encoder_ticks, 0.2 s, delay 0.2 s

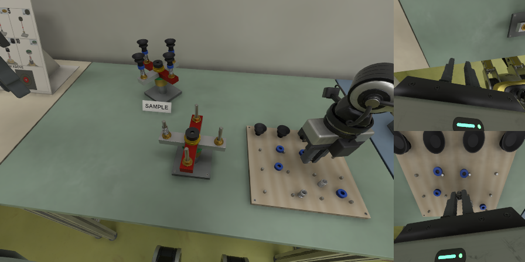R joints 77 61 -87 120 -100 85 -133, 373 -239 859, 0 0 -100, 20 -98 0, 12. L joints 98 80 -72 119 -75 112 20, 330 349 1052, 0 0 -100, -38 -93 0, 25. Torso joints 377. Base. Camera 115 9 1244, 62 7 -78, 12 -99 0
2922,2744,1053,3410,909,3018,534,12,3165,2956,1233,3397,1190,3325,2273,25,377,0,0,2048

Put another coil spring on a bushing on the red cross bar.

2981,2581,1099,3461,977,3114,739,0,3165,2956,1233,3397,1190,3325,2273,25,377,0,0,2048
